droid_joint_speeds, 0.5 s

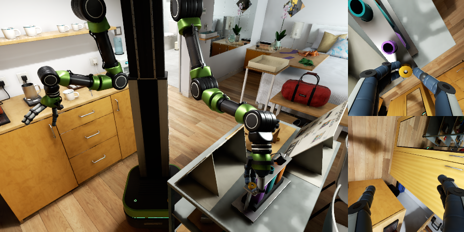R joints 47 -18 132 -12 -112 -21, 302 -482 198, 45 -45 -77, 74 -29 61, 126, tips 0 -75 146, 12 74 147, -12 74 147. L joints 23 27 74 17 -64 154, 651 436 156, -1 -1 -100, 100 0 -1, 25, tips 0 23 145, 12 -19 146, -12 -19 147. Torso joints 813. Base. Camera 1130 156 744, -85 1 -53, 1 100 0

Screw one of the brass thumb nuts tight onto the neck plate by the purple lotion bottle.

[0.00, 0.00, 0.00, 0.00, 0.00, 0.00, 0.00, 0.000, 0.000, 0.000, 0.000, 0.000, 0.000, 0.000, 0.000, 0.000, 0.14, 0.38, -0.64, 0.82, -0.94, -2.11, 0.98, 0.000, -0.028, -0.011, 0.000, 0.023, -0.005, 0.000, 0.024, -0.008, 0.000, 0.000, 0.000, 0.000]
